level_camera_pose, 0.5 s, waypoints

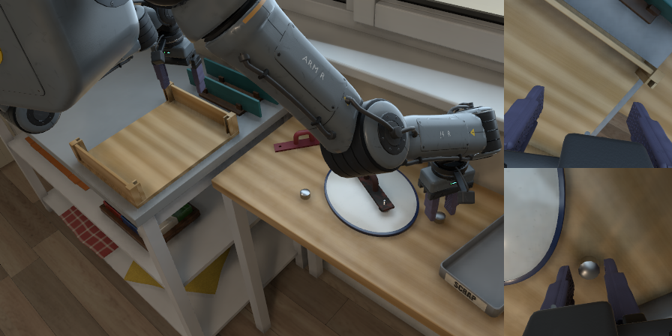R 296 831 702, 0 100 0, 96 0 26, 36. L -270 661 1049, 0 100 0, 93 0 -37, 94. Base. Camera 1643, -9 68 73, 99 14 0
R574708425500600500596500526036 L433665512500600500593500463094 B500500500

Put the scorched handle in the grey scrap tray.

R570688428500600500600500508076
